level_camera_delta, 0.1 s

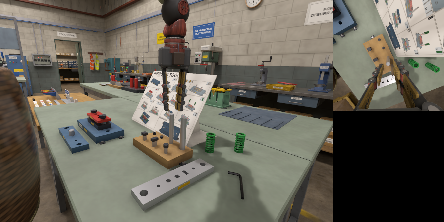R 23 127 546, 0 100 0, 95 -1 30, 31. Base. Camera 1178, 1 26 96, 100 -2 0

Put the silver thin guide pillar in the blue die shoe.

R500504500
